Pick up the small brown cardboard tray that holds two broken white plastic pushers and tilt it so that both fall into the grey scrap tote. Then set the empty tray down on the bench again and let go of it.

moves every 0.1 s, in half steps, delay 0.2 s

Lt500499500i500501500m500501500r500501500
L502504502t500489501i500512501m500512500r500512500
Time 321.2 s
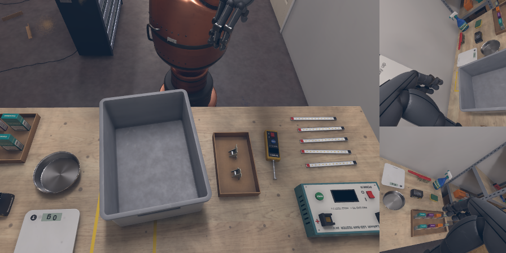C558 R418569396500600500433500426080t513490603i518589604m503590605r489590602e455519490 L523573351500600500567501574081t513510603i518411604m503411605r489410602e557514442

L506514505500498498500t500488501i500514501r500512500
L513532509500496496500t500486500i500513500m500512500r500511500
R500498502 L519552514499494494500t500488500i500511500m500512500r500512500
L526572518499490490500t500487500i500512500m500512500r500512500
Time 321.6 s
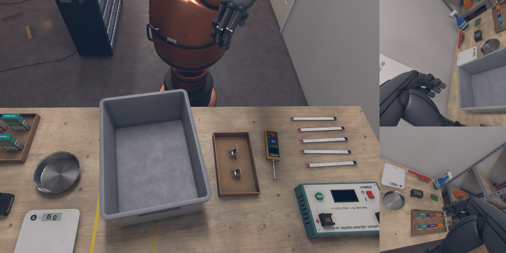C558 R418569396500600500433500426080t513490603i518589604m503590605r489590602e455519490 L523575352501600499566500575065t513500605i518424605m503421605r489421602e557514443

L530590519499490488500t500488500i500511500m500512500r500512500
L532598521497490488500t500494500i500502500m500501500r500506500
L532600521497488488500t501482496i500509498m500504498r500505500
L530602521495488488500t500496499i500504499m500502499
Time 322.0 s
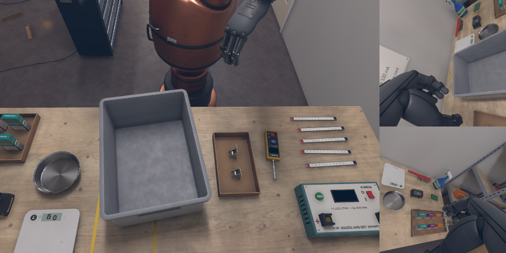C558 R418569396500600500433500426080t513490603i518589604m503590605r489590602e455519490 L530593356508600499561496579036t513485604i518437605m503436605r490435602e558514443

L528602520495490488500t501485496i500512498m500508499
L526602520493490491500t499506502i500497501m500503501
L526602518491488491500t500496500i500502500m500501500
L525604516491488493500t499509502i500494501m500499501
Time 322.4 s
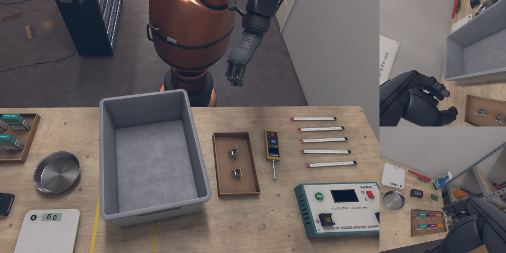C558 R418569396500600500433500426080t513490603i518589604m503590605r489590602e455519490 L537616360517598496553494584017t513472602i518446604m503440604r490438602e557516438

L523604516489488493500
L523604516488488495500t500507501
L519604514486490495500
L517606513484488497500
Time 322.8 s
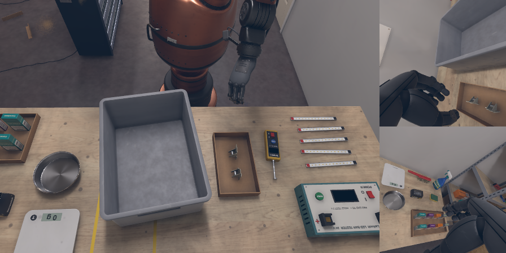C558 R418569396500600500433500426080t513490603i518589604m503590605r489590602e455519490 L543639363523597491545498589028t512480604i518440605m503439605r490439602e556523425

L517606511482488498500
L515606511482488500500
L513606509482488500500
L511596507482490500500
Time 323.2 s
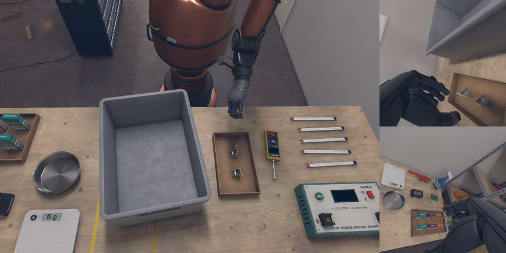C558 R418569396500600500433500426080t513490603i518589604m503590605r489590602e455519490 L547663366526595482537508593030t513482604i518439605m503440605r490439602e556541406

L509582507484490501500
L506560505488492501500e510582479
L504538504492496501500
L502518502496498500500
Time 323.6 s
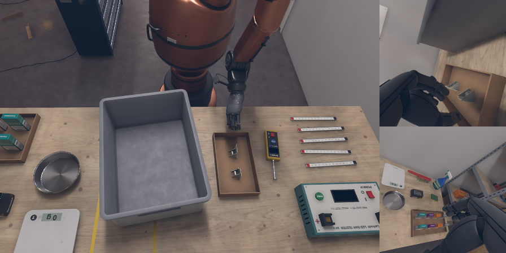C558 R418569396500600500433500426080t513490603i518589604m503590605r489590602e455519490 L549683368527592473529519594030t513482604i518439605m503440605r490439602e556567393

L500506500
hold
hold
hold
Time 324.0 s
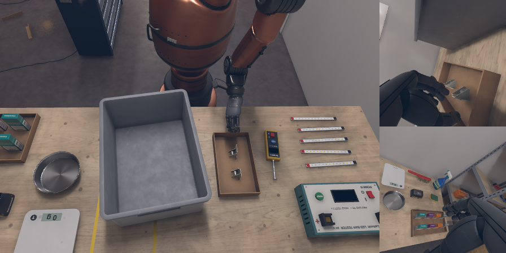C558 R418569396500600500433500426080t513490603i518589604m503590605r489590602e455519490 L549687368527592470528522594030t513482604i518439605m503440605r490439602e557575392

L500504500
L500512502
L500522502500498500500
L500534502
L500546502500498500500
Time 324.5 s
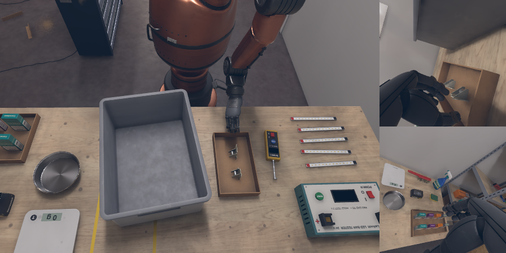C558 R418569396500600500433500426080t513490603i518589604m503590605r489590602e455519490 L549688368527592471528522594030t513482604i518439605m503440605r490439602e557576392

L502552504t500495500i500504500m500505500r500505500
L500548502
L500540500t500495500i500504500m500505500r500505500
L500526500t500496500i500504500m500505500r500505500
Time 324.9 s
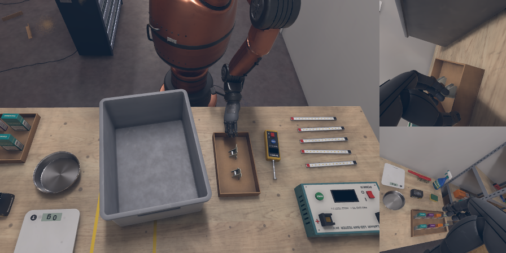C558 R418569396500600500433500426080t513490603i518589604m503590605r489590602e455519490 L549698368528592471526522594028t513481604i518440605m503441605r490440602e556586391

L500514500t500496500i500504500m500505500r500505500
L500506502t500496500i500505500m500506500r500505500
L500502502t500496500i500505500m500506500r500506500
Lt500496500i500505500m500506500r500506500
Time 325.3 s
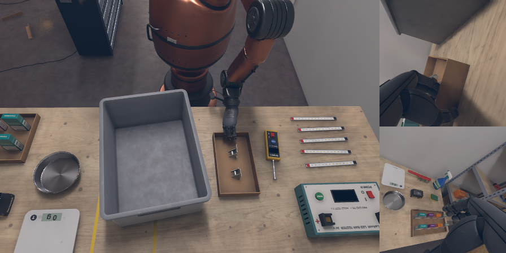C558 R418569396500600500433500426080t513490603i518589604m503590605r489590602e455519490 L549704368528592471526522594016t513475604i518446605m503448606r490447602e556592391

Lt500496500i500505500m500506500r500506500
Lt500496500i500505500m500505500r500506500
Lt500495500i500505500
Lt500495500i500505500
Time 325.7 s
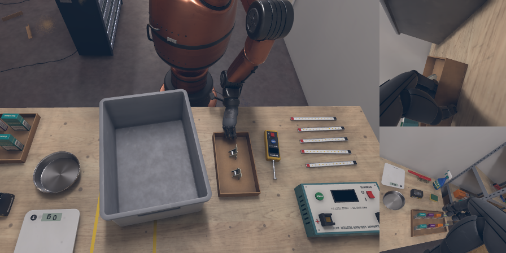C558 R418569396500600500433500426080t513490603i518589604m503590605r489590602e455519490 L549705368528592471526522594005t513470605i518452605m503455606r489454603e556593391

Lt501486494i499508496m500505497r500504500
Lt503473485i498516491m501509494
Lt506463476i498521487m501512493
L500498500t505465478r502508496
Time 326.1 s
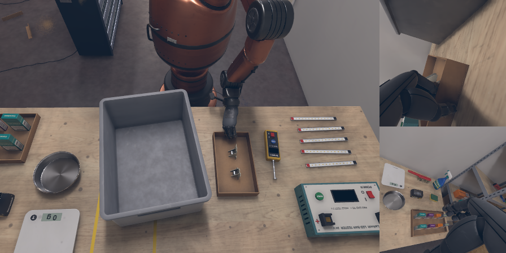C558 R418569396500600500433500426080t513490603i518589604m503590605r489590602e455519490 L549704368528592471526522594000t513468605i518455606m503458606r489458603e556593391

L500492500t503466479i495520489m500512493
L500482500t504467479
L500468500i498521488
L500454502
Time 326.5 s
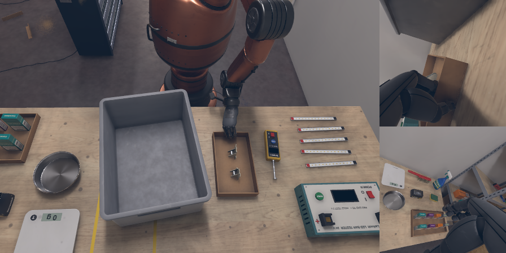C558 R418569396500600500433500426080t513490603i518589604m503590605r489590602e455519490 L549704368528592471526522594000t514466604i518455605m504458605r490461603e556592391

L500440502
L500432500
L498438500e509438509
L498448502
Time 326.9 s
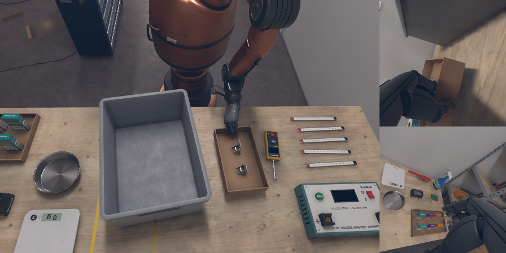C558 R418569396500600500433500426080t513490603i518589604m503590605r489590602e455519490 L549694368528592471526522594000t515465603i517455605m503459605r490462602e556583391

L502464502t502468480i499522488r501504498
L502478500
hold
L500496500
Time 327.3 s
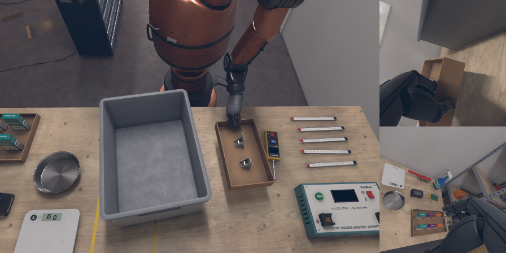C558 R418569396500600500433500426080t513490603i518589604m503590605r489590602e455519490 L549683368528592471526522594000t515465603i517455605m503459605r490462602e557571393

hold
hold
L498488500
L496474500
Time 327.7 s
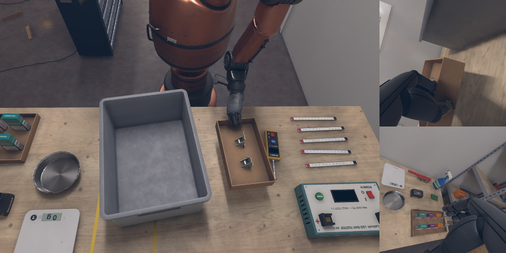C558 R418569396500600500433500426080t513490603i518589604m503590605r489590602e455519490 L549682368528592471526522594000t514465603i517455605m503459605r490462602e557570393

L492454501
L486434499
L476416496
L463406493
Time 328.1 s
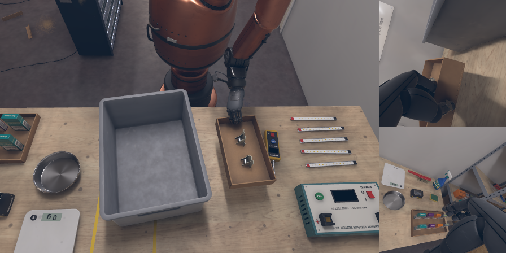C558 R418569396500600500433500426080t513490603i518589604m503590605r489590602e455519490 L549676368528592471526522594000t514465603i517455605m503459605r490462602e557564394

L449404492
L437414489
L420440485
L404466482502500500500
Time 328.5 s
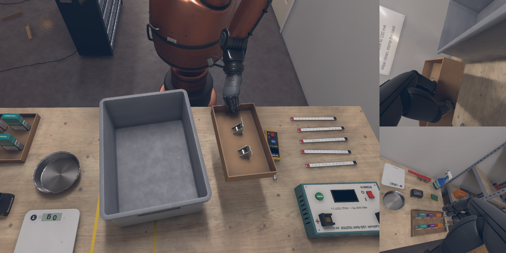C558 R418569396500600500433500426080t513490603i518589604m503590605r489590602e455519490 L541657367528592471526522594000t514465603i517455605m503459605r490462602e552544403

L396486479t501468480i499523487e445500495
L392494479e443512487
L392496479
L392496479498500502500
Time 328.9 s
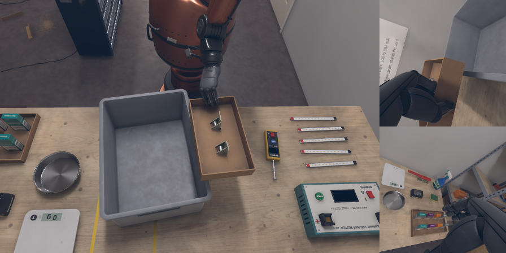C558 R418569396500600500433500426080t513490603i518589604m503590605r489590602e455519490 L520648363528592472526520594000t514465603i517455605m503459605r490462602e541538406

L394496481499500506500
L394492481497500510500
L396488481495500514500
L396484481496500520500
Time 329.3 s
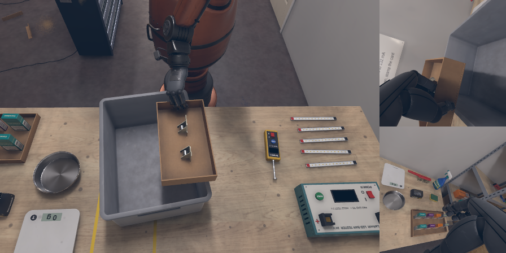C558 R418569396500600500433500426080t513490603i518589604m503590605r489590602e455519490 L496647359526593473526521594000t514465603i517455605m503459605r490462602e528541404

L398482481494500527500e475520494
L400478481495502531500
L406476482493502535500
L410474484493500537500
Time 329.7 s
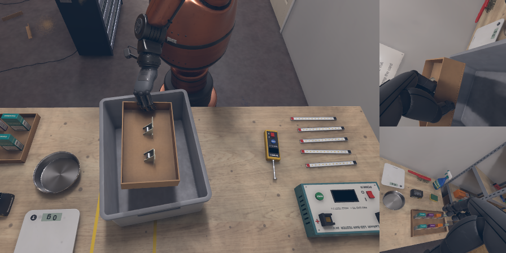C558 R418569396500600500433500426080t513490603i518589604m503590605r489590602e455519490 L472645355512595470522527594000t514465603i517455605m503459605r490462602e519545403

L425474488493500537500
L443476491491502537500
L463476493491502539500t500468480
L480476496493500539500
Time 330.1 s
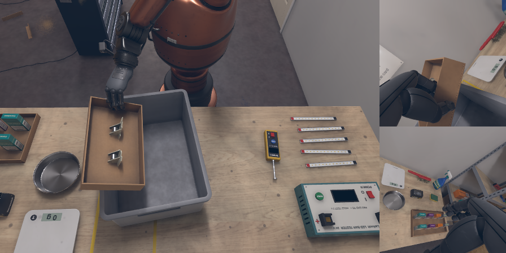C558 R418569396500600500433500426080t513490603i518589604m503590605r489590602e455519490 L452640352486593467513535593000t514465603i517455605m503459605r490462602e515549402

L496478500493500537500
L508480503493500537500
L514482503493500537500
L516482505493502537500e543520482
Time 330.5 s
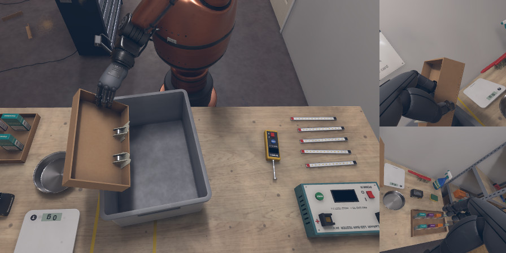C558 R418569396500600500433500426080t513490603i518589604m503590605r489590602e455519490 L446634351460584463502542591000t514465603i517455605m503459605r490462602e519552400

L516484505493502537500
L518484504493500539500
L520486504493500539500
L520488504493500537500
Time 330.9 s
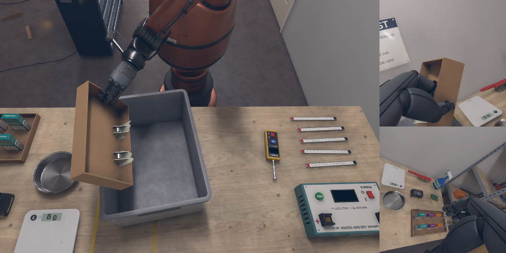C558 R418569396500600500433500426080t513490603i518589604m503590605r489590602e454519490 L448630351438567459490545589000t514465603i517454605m503459605r491463602e528555396

L520490504493500537500
L522490504493500537500
L522492504493500537500t499469480r500501499
L522492504493500537500
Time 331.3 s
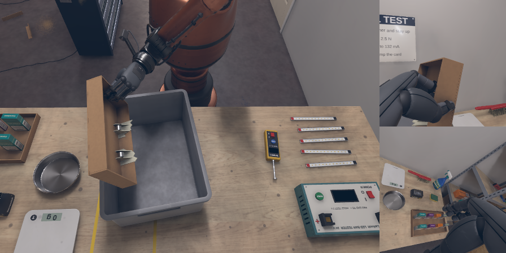C558 R418569396500600500433500426080t513490603i518589604m503590605r489590602e454519490 L452626352422545457477543587000t514465603i517454605m503460604r491464601e534562393

L523496506493502537500
L523498506493502537500
L524498504493500537500
L524498504493500539500
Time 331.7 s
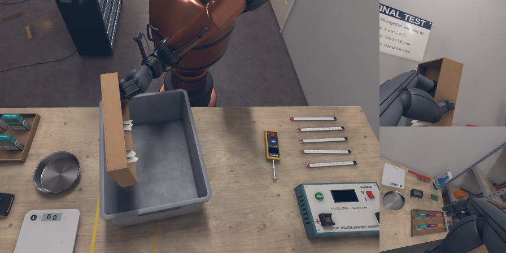C558 R418569396500600500433500426080t513490603i518589604m503590605r489590602e455519490 L457624352412519456465539585000t514465603i517454605m503460604r490464601e539571390

L522502504493500539500
L520504504493500537500t499469481i498524486m502509495r499500500
L518504504493500531500
L516502503494500525500
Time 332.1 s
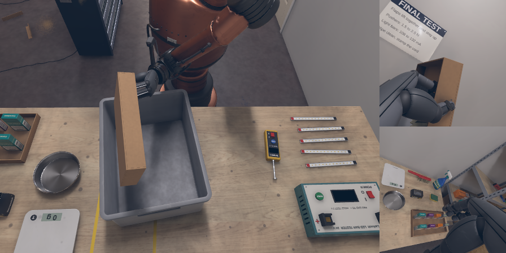C558 R418569396500600500433500426080t513490603i518589604m503590605r489590602e455519490 L462623353411492455455531584000t514465603i517454605m503460604r490464601e542582389

L512502501498500518500i498524486m503510494r500499501
L506502501497500512500
Lt498469481r501502499
hold
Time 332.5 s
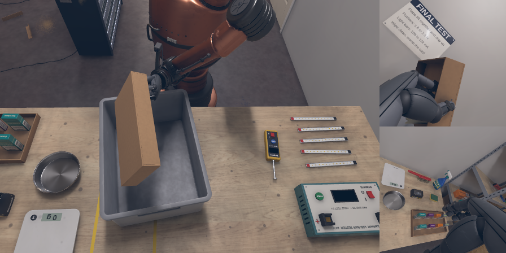C558 R418569396500600500433500426080t513490603i518589604m503590605r489590602e455519490 L466624353415473456450524583000t514465603i518454605m502460604r489463601e543590389

hold
hold
hold
hold
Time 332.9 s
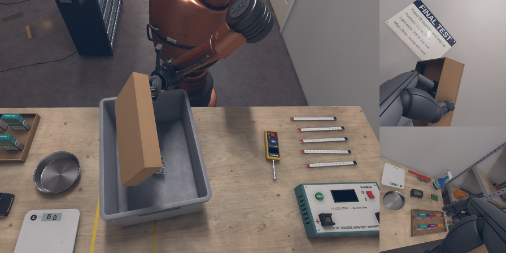C558 R418569396500600500433500426080t513490603i518589604m503590605r489590602e455519490 L466624354415470456449523583000t514465603i517454605m502460604r490463601e543591389

hold
hold
L500498502500500500500
hold
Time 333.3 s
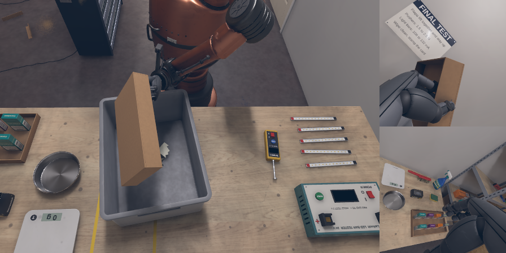C558 R418569396500600500433500426080t513490603i518589604m503590605r489590602e455519490 L466624354415470456449523583000t514465603i517454605m502460604r490463601e543591389

hold
hold
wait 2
L498498500500500496500
L496498500501500492500t497469481i498525485r501502499
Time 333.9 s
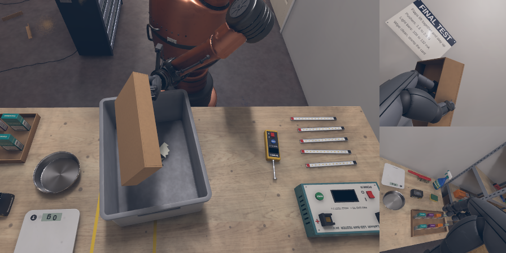C558 R418569396500600500433500426080t513490603i518589604m503590605r489590602e455519490 L466624354415470456449523583000t514465603i517454605m502460604r490463601e543591389

L492496499503500486500
L488494499502500478500r501503498
L484494497503500470500
L480494498505500465500
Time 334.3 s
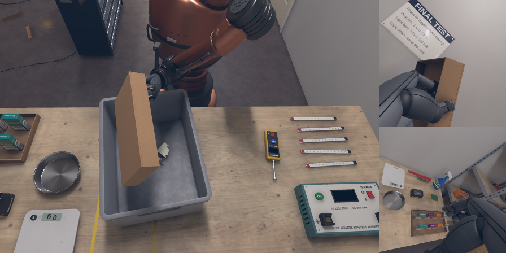C558 R418569396500600500433500426080t513490603i518589604m503590605r489590602e455519490 L465623353413478456451526583000t513466603i518454605m502460604r491463601e543588389

L478496498505500463500
L480498498505500463500
L490500499505500463500
L502500502505500463500
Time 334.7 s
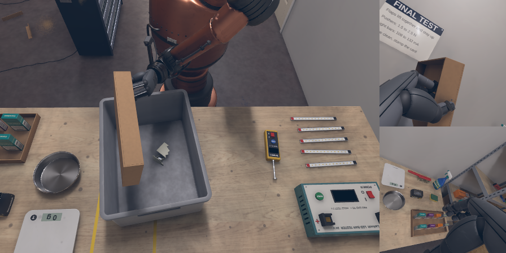C558 R418569396500600500433500426080t513490603i518589604m503590605r489590602e455519490 L460624353411504455459535584000t513466603i518454605m502460604r491464601e541578389

L518502504505500463500
L533502507507500463500
L549504510507500463500
L565508512505500463500
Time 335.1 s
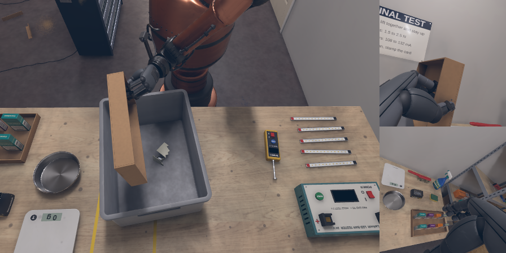C558 R418569396500600500433500426080t513490603i518589604m503590605r489590602e455519490 L462625353415530456470541586000t513466603i518454605m502460604r491464601e541567391

L580510515505500461500
L590510516505502461500
L596510518505502463500
L596512520505500463500
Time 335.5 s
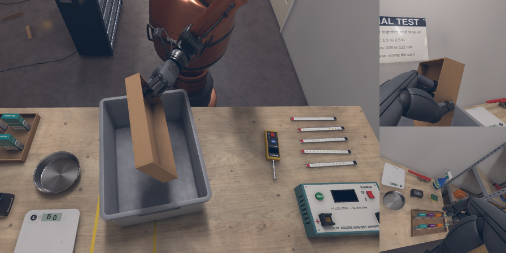C558 R418569396500600500433500426080t513490603i518589604m503590605r489590602e454519490 L478628356427555458483545588000t513466603i518454605m502460604r491464601e547553397

L596514520505500463500
L598516520505502463500
L598518520505502463500
L600518519505500463500
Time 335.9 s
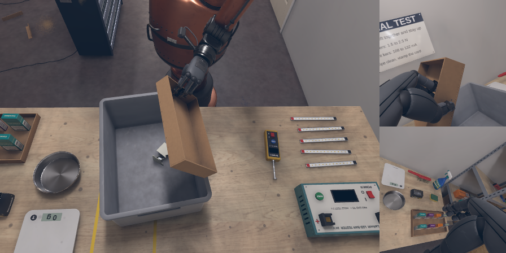C558 R418569396500600500433500426080t513490603i518589604m503590605r489590602e454519490 L500631360445574461497544590000t513466603i518454605m502460604r491463601e555541406

L600518519505500463500
L598518520505502463500
L594518518505502463500
L588520516505500463500t496469481m502509494r500503498
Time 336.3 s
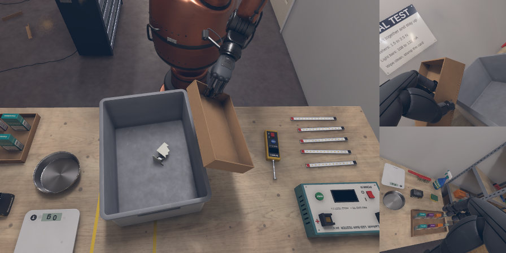C558 R418569396500600500433500426080t513490603i518589604m503590605r489590602e454519490 L523636364468588465510540591000t513466603i518455605m502460604r491463601e560534413

L575522514505500463500
L561520511505502463500
L547522508505502463500t497470482m501508496
L535526507507500463500
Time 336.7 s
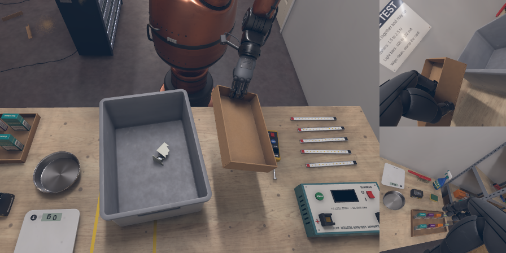C558 R418569396500600500433500426080t513490603i518589604m503590605r489590602e455519490 L542641367493595468521532592000t513466603i518455605m504458605r489461602e563532417

L518548504507500465500m500507497r502506497
L508572501507500469500i498523486m498505497e485558439
L502592498506500479500e488582429
L502602498503500490500m499508495r502509495
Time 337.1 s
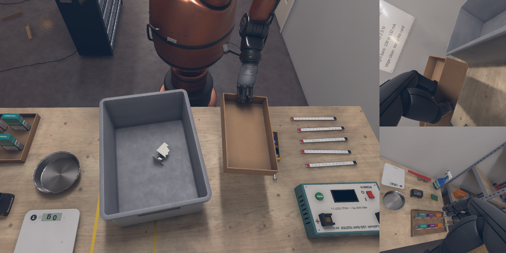C558 R418569396500600499433500426080t513490603i518589604m503590605r489590602e455519490 L549651368519594473529521593000t512466603i518455605m506457606r489460603e560534413

L502606500502500496500m500510495
L500606500502500498500
L498604500m501511494
L500602500t499470483m502512493
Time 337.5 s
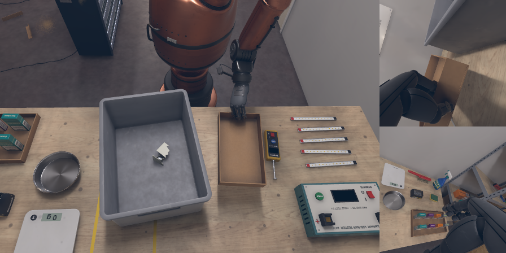C558 R418569396500600500433500426080t513490603i518589604m503590605r489590602e455519490 L550674368526594476530515594000t511466603i517455605m502458606r489460603e558555398

L500594500m501511494
L500580502m499508496
L500560502
L500542500
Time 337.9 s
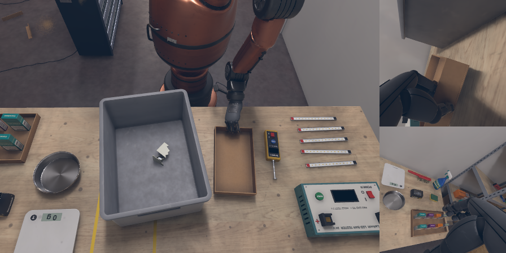C558 R418569396500600500433500426080t513490603i518589604m503590605r489590602e455519490 L550696368526594477530515594000t511466603i517456605m505458606r489460603e557578391

L500528500t500470482m500510494r503509495
L500518500e506518501
hold
Lm502511493r502509495
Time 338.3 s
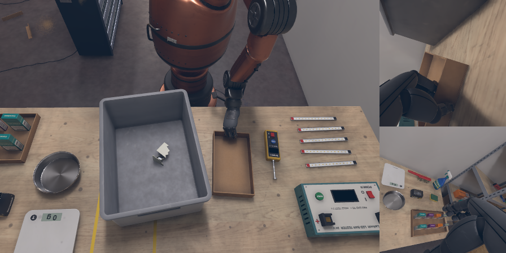C558 R418569396500600500433500426080t513490603i518589604m503590605r489590602e455519490 L550705368526594476530515594000t511466603i517456605m502458606r490460602e556589391

hold
Lt501469482i498522487m502510494r500508494
L500502502t499476488i499517491m500506497r498505497
Lt499491497i500506498m500502499r500502499
